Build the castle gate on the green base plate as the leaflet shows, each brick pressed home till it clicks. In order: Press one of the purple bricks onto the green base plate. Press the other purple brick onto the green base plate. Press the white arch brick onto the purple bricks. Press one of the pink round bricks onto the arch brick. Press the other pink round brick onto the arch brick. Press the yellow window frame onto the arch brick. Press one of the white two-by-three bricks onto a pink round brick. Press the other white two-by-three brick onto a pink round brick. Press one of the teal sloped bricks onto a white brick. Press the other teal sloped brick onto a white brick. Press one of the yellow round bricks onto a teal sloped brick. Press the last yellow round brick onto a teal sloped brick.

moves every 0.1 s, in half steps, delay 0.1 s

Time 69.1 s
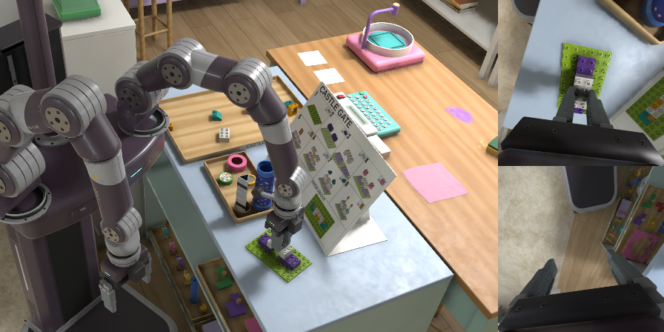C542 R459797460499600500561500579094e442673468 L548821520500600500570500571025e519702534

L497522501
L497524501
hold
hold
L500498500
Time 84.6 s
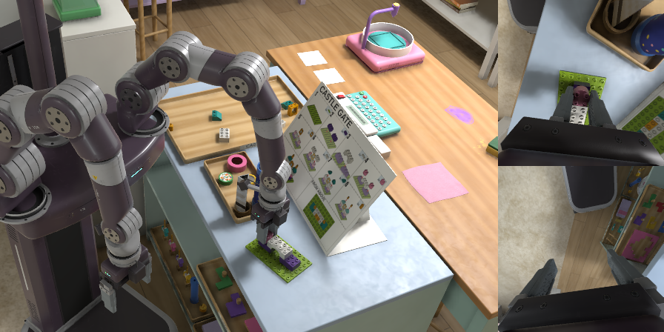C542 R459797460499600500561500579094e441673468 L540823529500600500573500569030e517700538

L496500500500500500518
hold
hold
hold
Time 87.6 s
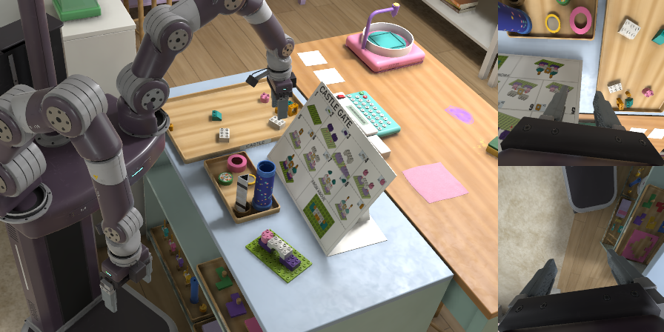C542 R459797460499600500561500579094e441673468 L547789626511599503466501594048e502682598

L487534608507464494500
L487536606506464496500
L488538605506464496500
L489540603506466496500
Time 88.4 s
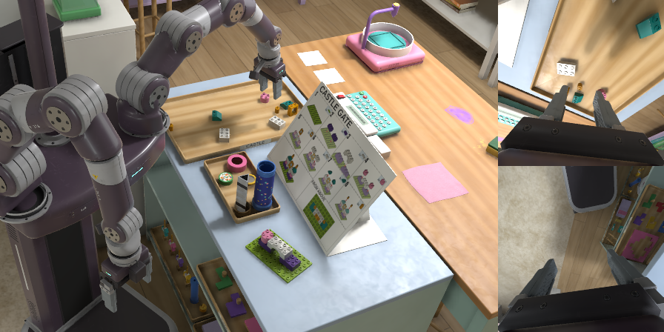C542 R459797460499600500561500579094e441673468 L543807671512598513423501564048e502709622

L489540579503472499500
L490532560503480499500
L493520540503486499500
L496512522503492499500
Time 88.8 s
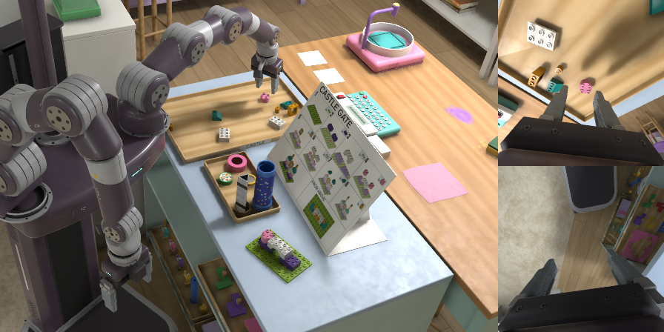C542 R459797460499600500561500579094e441673468 L541815687509598515413500548048e501726629

L498504510
L499500504
hold
hold
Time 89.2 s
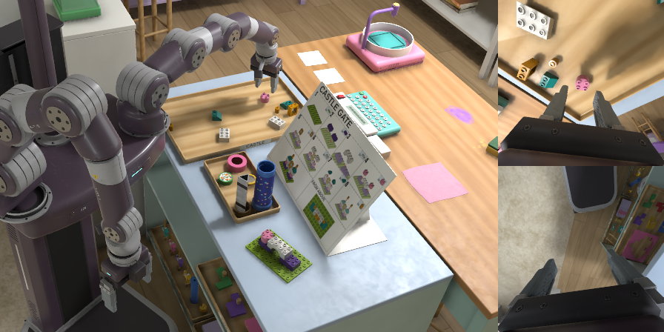C542 R459797460499600500561500579094e441673468 L541817689509598516411500546048e501728629

hold
hold
L497498497
hold
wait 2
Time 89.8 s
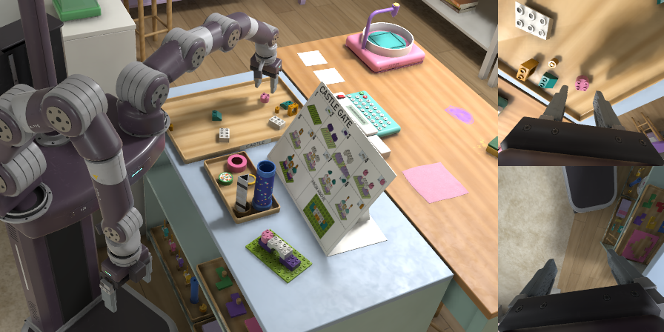C542 R459797460499600500561500579094e441673468 L541817689509598516411500546048e501728629

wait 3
L498510499
L499524502
L499532502
L497534501
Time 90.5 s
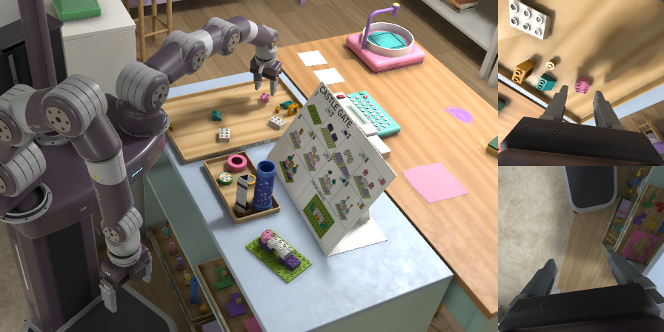C542 R459797460499600500561500579094e441673468 L541822689509598516411500546048e501734629

L498532499
L499528497
L498518499
L498510499
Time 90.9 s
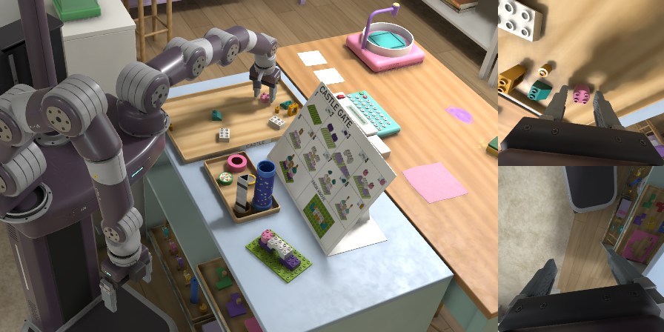C542 R459797460499600500561500579094e441673468 L541828690509598516411500546048e500741629

hold
hold
L499498497500500500460
L499498497500500500460
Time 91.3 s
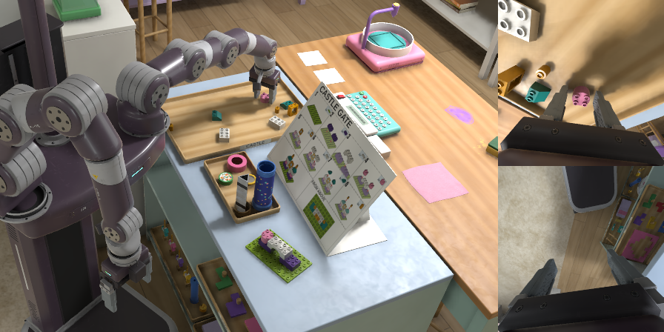C542 R459797460499600500561500579094e441673468 L541829690509598516411500546037e500742629

L498496499500500500463
L496496499
hold
hold
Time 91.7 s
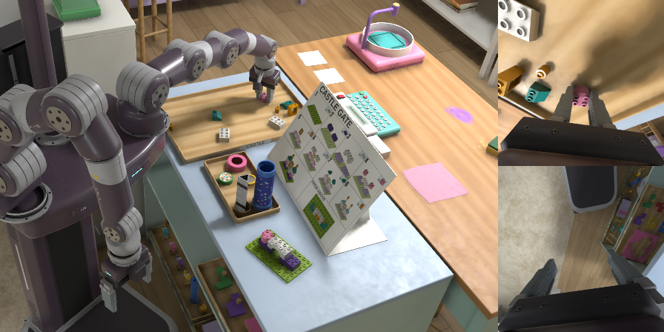C542 R459797460499600500561500579094e441673468 L541829690509598516411500546030e500742629

hold
L499474497
L499448497
L499422491500498500500
L499410480500496500500
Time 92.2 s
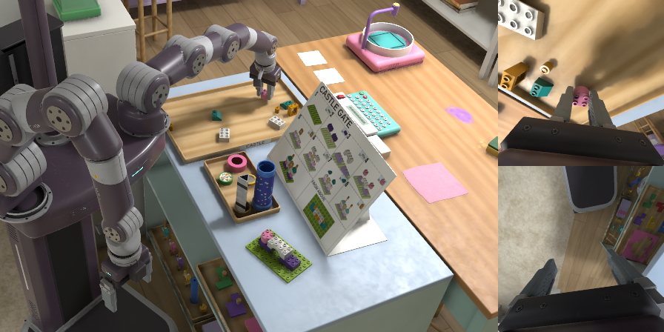C542 R459797460499600500561500579094e441673468 L541822690509598517411500546030e501730629

L503410454500492500500
L504420427497486501500
L507432408497482501500
L508442400497480501500
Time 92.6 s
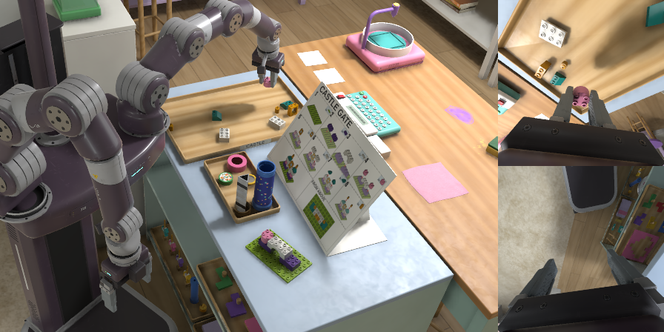C542 R459797460499600500561500579094e441673468 L542803678508598518408501539030e502705621

L509450398497480501500
L507456396497480501500
L508460394497480501500
L509464392497480501500
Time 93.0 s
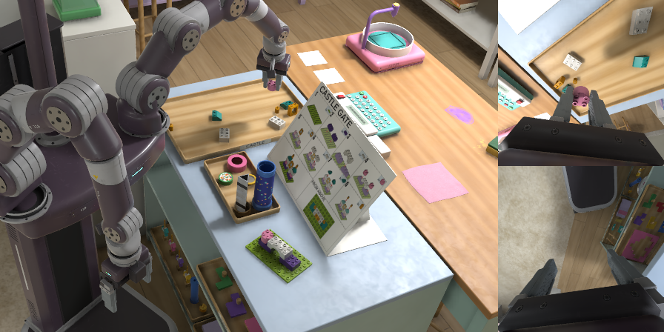C542 R459797460499600500561500579094e441673468 L544793656505598519403501524030e503689607

L509466392497478501500
L509468392497478501500
L510472390498478499500
L510476390498478499500
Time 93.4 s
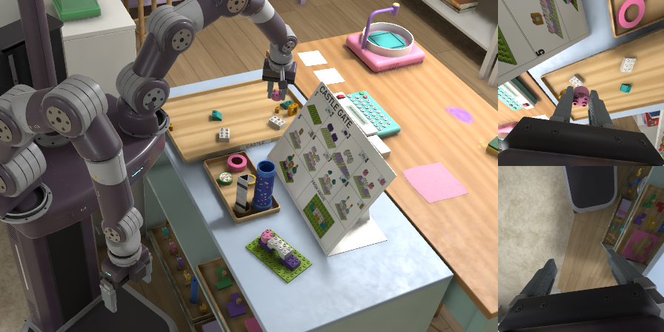C542 R459797460499600500561500579094e441673468 L546786633502598519400500509030e503680593

L510476390497478501500
L510478388497478501500
L508482388498478499500
L508484388498478499500
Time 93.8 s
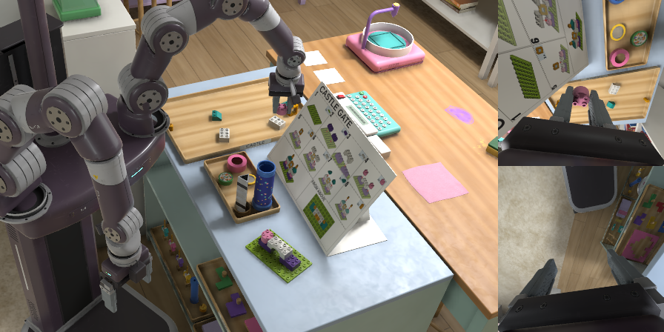C542 R459797460499600500561500579094e441673468 L549782612499598519400500494030e503676582

L508486388497478501500
L508488388497478501500
L508492388498478499500
L508494388498478499500
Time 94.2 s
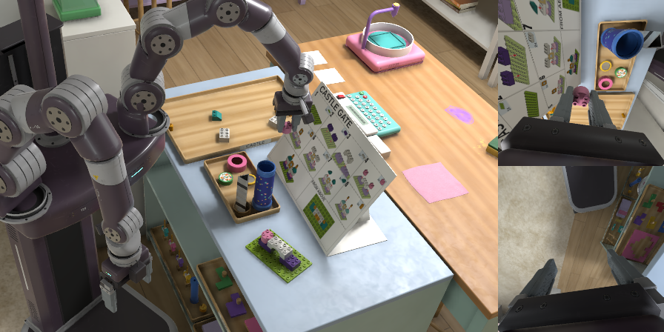C542 R459797460499600500561500579094e441673468 L551779585496598519403500476030e504674567

L509498386498476499500
L511500387498476499500
L510506388497478501500
L508512388496478500500
